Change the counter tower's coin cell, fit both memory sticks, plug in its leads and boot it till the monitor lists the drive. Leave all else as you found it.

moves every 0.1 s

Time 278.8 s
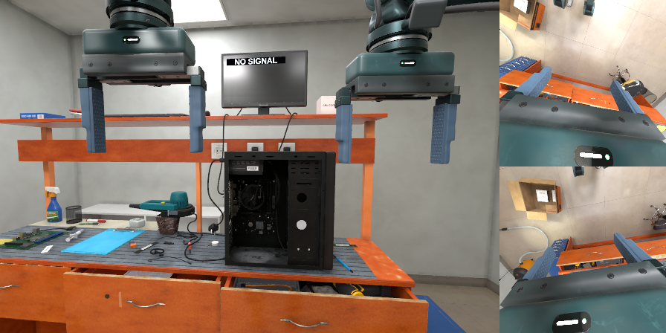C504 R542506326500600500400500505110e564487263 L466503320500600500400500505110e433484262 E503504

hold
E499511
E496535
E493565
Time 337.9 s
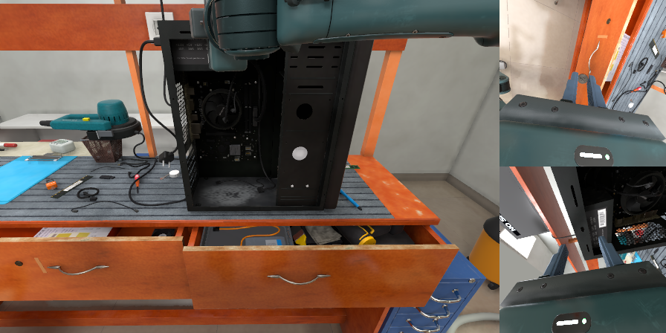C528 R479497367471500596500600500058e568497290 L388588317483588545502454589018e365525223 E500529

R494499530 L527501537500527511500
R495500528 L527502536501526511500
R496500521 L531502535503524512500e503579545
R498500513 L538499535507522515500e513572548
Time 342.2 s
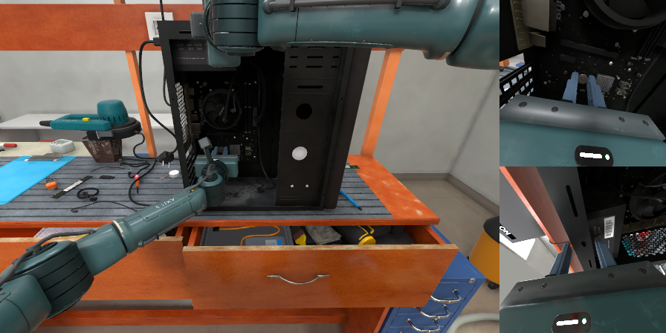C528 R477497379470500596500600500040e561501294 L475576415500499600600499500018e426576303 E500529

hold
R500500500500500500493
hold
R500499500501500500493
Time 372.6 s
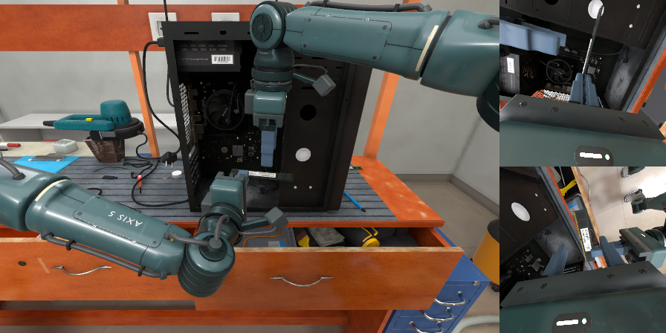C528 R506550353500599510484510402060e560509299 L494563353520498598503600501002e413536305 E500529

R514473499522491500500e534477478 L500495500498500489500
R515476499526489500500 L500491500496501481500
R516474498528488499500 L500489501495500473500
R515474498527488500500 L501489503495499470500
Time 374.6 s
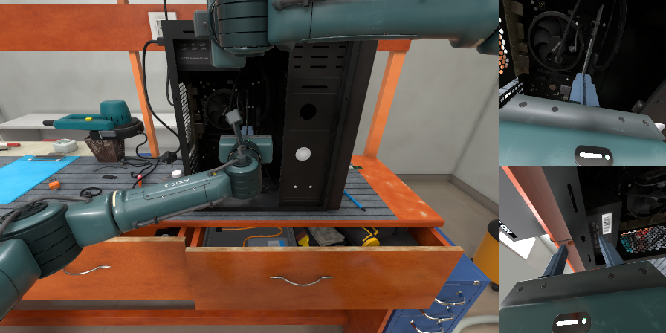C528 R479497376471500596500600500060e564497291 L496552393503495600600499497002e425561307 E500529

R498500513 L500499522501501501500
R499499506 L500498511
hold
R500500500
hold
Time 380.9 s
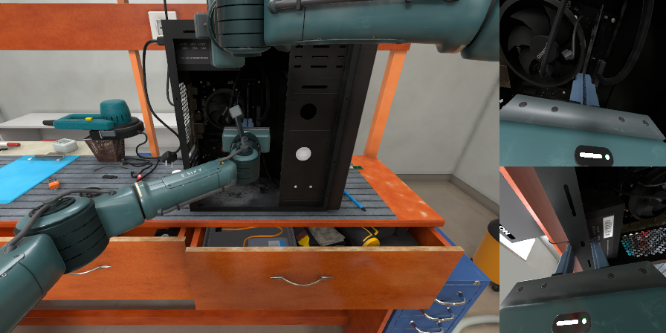C528 R479497378471500596500600500030e562499292 L496552408503490599600500497002e434560308 E500529

L503500499
hold
L502500500
L502499500
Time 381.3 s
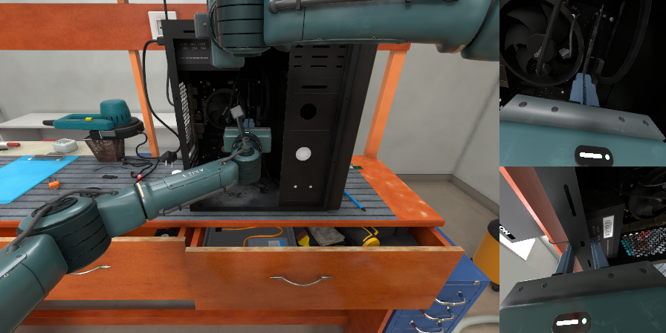C528 R479497378471500596500600500030e562499292 L497552408503490599600500497002e435560308 E500529

hold
L502499499
hold
L501501499
L500502500
L500503500
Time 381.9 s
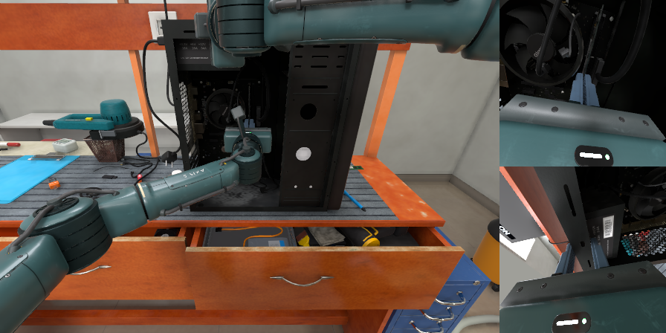C528 R479497378471500596500600500030e563499292 L497552408503490599600500497002e435560308 E500529

L499503499
L499503499
L499502500
L500502500
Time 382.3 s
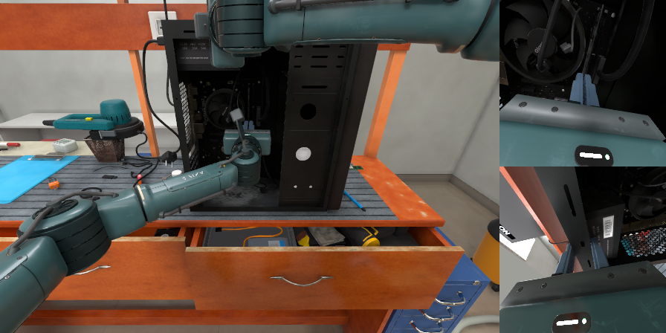C528 R479497378471500596500600500030e562499292 L497554408503490599600499496002e435561308 E500529

L500502501500500500500
hold
hold
L500501500
L500499500
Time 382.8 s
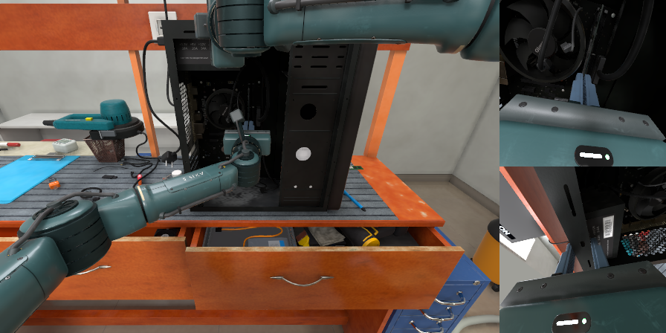C528 R479497378471500596500600500030e562499292 L497554408504490599600499496002e435561308 E500529

L501497500
L502495500
hold
L500497499
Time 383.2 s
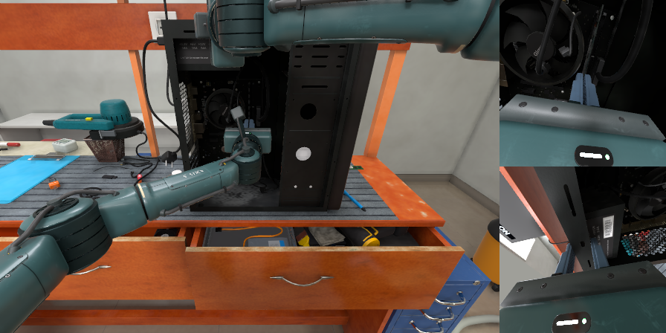C528 R479497378471500596500600500030e562499292 L497552409503490599600499497002e435560308 E500529

L499498499
L499499500
L499500500
L498500499
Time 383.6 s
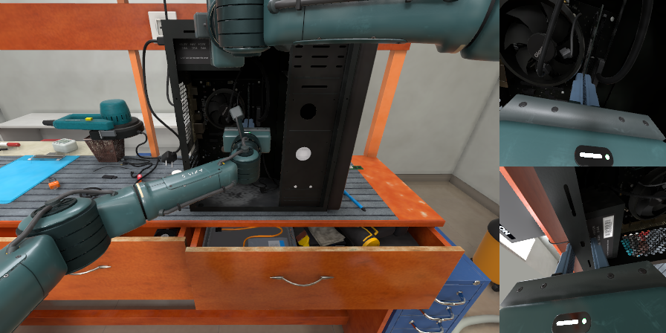C528 R479497378471500596500600500030e562499292 L497552409504490599600499496002e434560308 E500529

hold
L497500500
hold
L496500501
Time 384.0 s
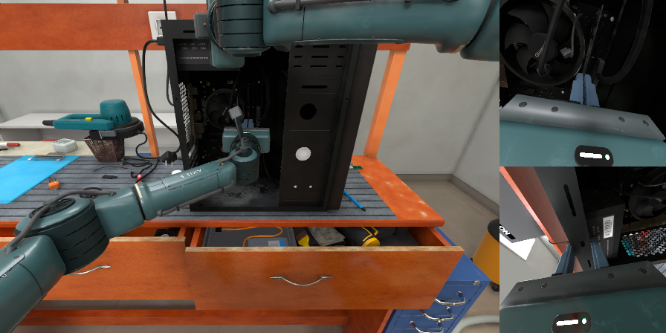C528 R479497378471500596500600500030e562499292 L496552409505490599600499495002e434560308 E500529

hold
L495499500
L496500500
L496502500
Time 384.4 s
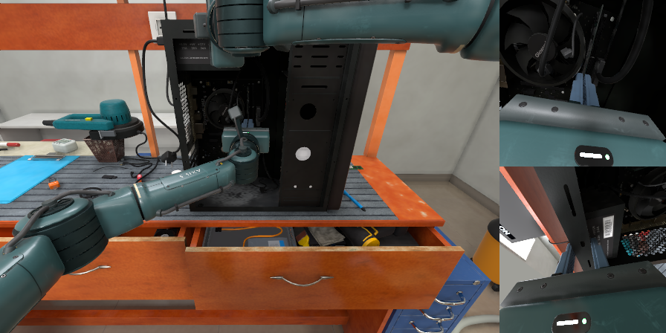C528 R479497378471500596500600500030e562499292 L496552409505490599600499495002e433560308 E500529

L497503501
L498504501
L498504500
L498504500
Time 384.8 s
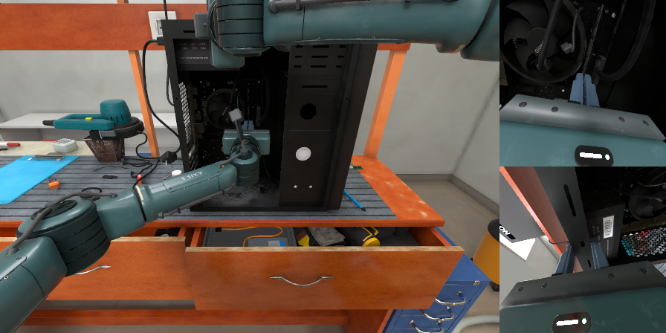C528 R479497378471500596500600500030e562499292 L496554409504490599600499496002e434561308 E500529

L498503500
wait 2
R500499499 L498503501
R499501499 L498502502500498500500
R499502498 L498502503
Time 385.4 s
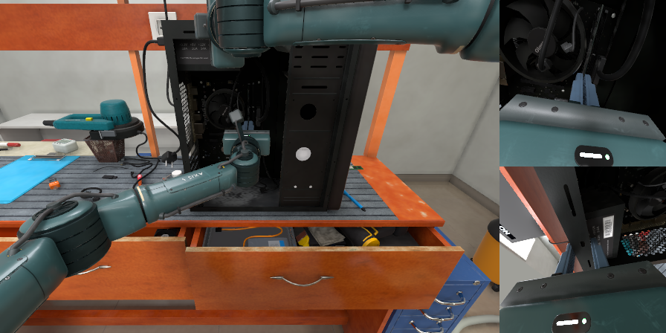C528 R479497379471500596500600500030e562499292 L496554409504489599600499496002e435561308 E500529

L498503504
L498503503498499500500
L498503503495499500500
L498502504494500500500
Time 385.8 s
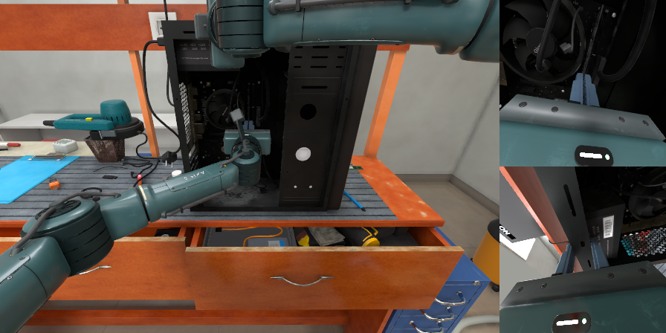C528 R479497379471500596500600500030e562499292 L497553409503491600600499497002e435561309 E500529

L497502504495500501500
R499503498 L497502505494499500500
L497502506493499499500
R499504497 L497502507493499501500
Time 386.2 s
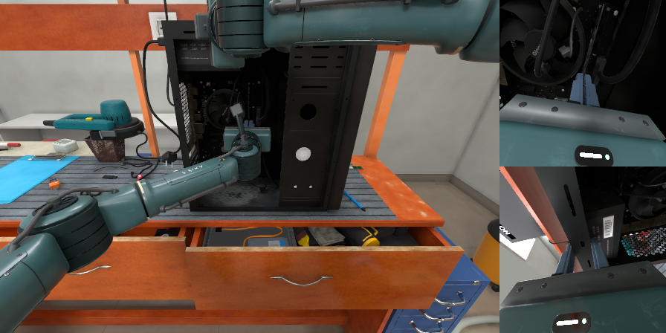C528 R479497379471500596500600500030e562499293 L497553410504497600600499496003e435559309 E500529

L497501508493499502500
L497501508495499500500
L497501508497499498500
L496501508498499499500
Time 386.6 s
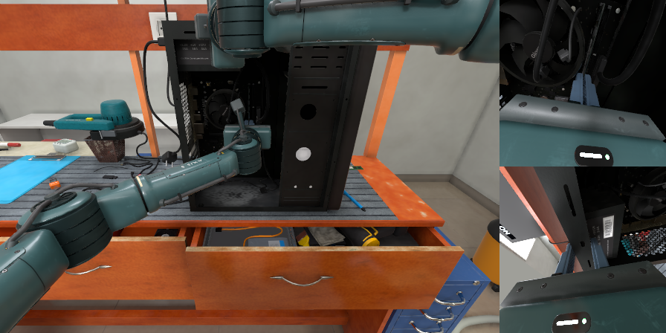C528 R479497379471500596500600500030e562499293 L497553410504502600600499497002e436558309 E500529

L496501508499499500500
L496501508499499501500
R499505497
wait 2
R499506496 L496501509499499502500
L496501510499499503500
L496501510499499500500
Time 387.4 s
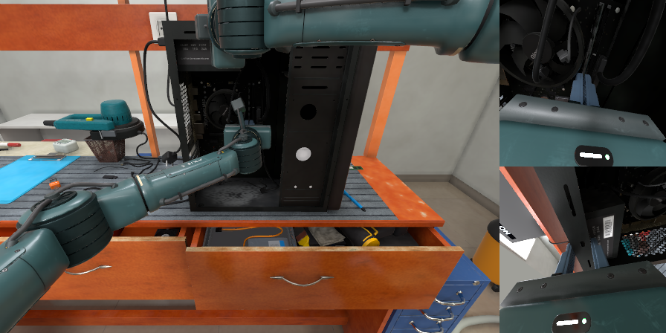C528 R479497379471500596500600500030e563499293 L497553410503502600600500497002e436558309 E500529

L496501510499499497500
L496501510499499498500
L496501510500499500500
L496501510500499501500
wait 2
R499507495 L496501511500499502500
R499508495 L495501512500499503500
L496501513500499500500
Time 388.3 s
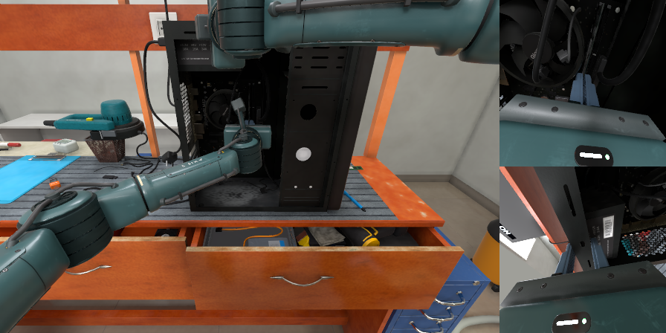C528 R479497379471500596500600500030e563499293 L497553410504502600600500496002e436558309 E500529

L496501513500499497500
L496501513500499498500
L495501513500499500500
L495501513500499501500
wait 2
R499509494 L495501514500499502500
R499510494 L495501515500499503500
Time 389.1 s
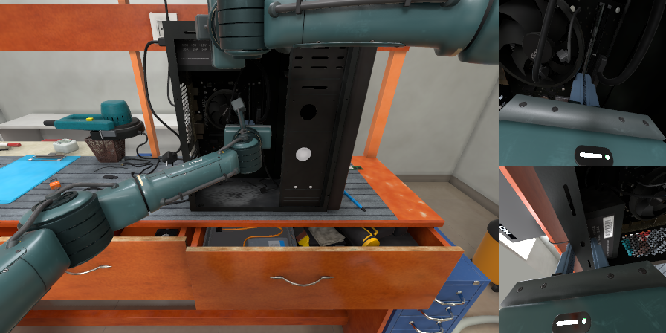C528 R479497379471500596500600500030e563500293 L497553410503502600600500497002e436558310 E500529

L495501515500499500500
L495501515500499497500
L495501515500499498500
L495501515500499500500
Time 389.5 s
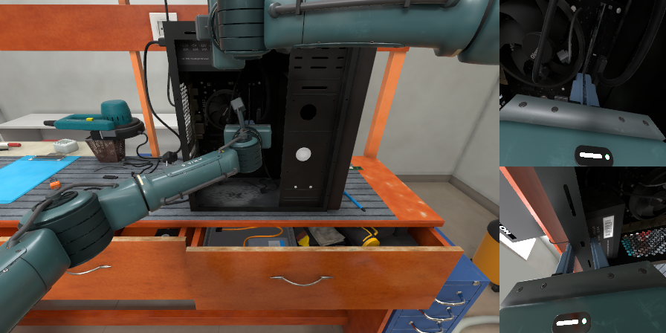C528 R479497379471499596500600501030e563500293 L497553411504503600600499496002e436558310 E500529

L495502515500499501500
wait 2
R499511493 L495502516501499501500
L495502517
L495502517501499500500
L495502517501499499500
